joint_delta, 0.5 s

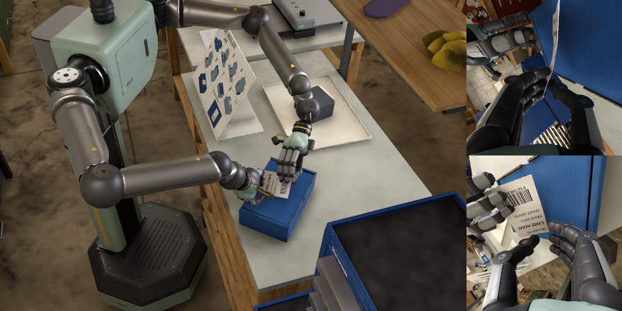R joints 88 50 -102 102 -44 10 -114, 571 -115 132, 15 57 -81, -16 -79 -59, 15, tips 0 -17 145, 23 16 146, 0 16 147, -23 16 147. L joints 86 24 -112 69 -12 38 44, 653 -59 152, 1 -86 -51, 43 46 -78, 0, tips 0 13 144, 23 0 145, 0 -2 147, -23 -2 145. Torso joints 809. Base. Camera 828 -1004 1225, -25 65 -72, 94 35 -1

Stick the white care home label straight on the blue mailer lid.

R562385432355415644331501t500500500i500500500m500500500r500500500 L480490494461509520485500t500495498i500501500m500507497r500502500 B500500500
